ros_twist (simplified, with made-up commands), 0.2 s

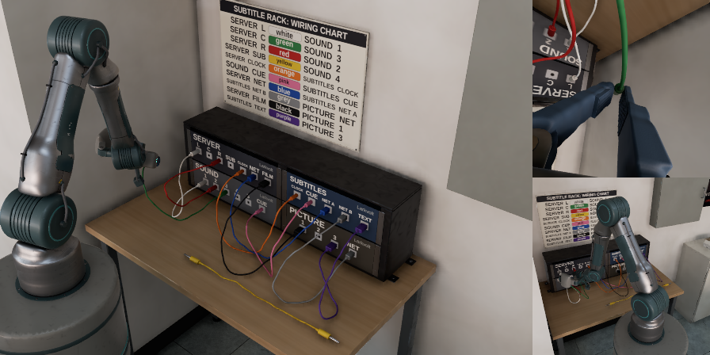R 565 132 222, 74 41 -54, -39 91 16, 13. Base. Camera -738 -980 1170, 76 40 -52, 46 -89 -1

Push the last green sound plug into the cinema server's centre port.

twist: {linear: {x: 0.164, y: -0.138, z: -0.004}, angular: {x: -0.01, y: 0.00, z: -0.70}}
gripper: {position: 0.008}
cmd_vel: {linear: {x: 0.000, y: 0.000}, angular: {z: 0.00}}
